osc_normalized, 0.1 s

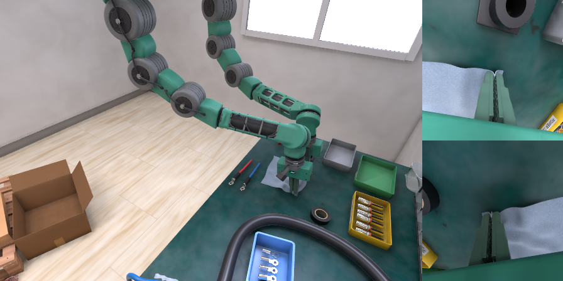R 571 -52 770, 20 1 -98, -98 -5 -20, 3. L 561 111 770, 20 1 -98, 98 6 20, 3. Base. Camera 677 -754 1439, -47 67 -57, 81 59 3

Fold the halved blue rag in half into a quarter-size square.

[0.000, -0.001, -0.012, -0.005, 0.068, 0.001, 0.91, -0.001, 0.001, -0.013, -0.004, 0.067, 0.000, 0.90, 0.000, 0.000, 0.000]
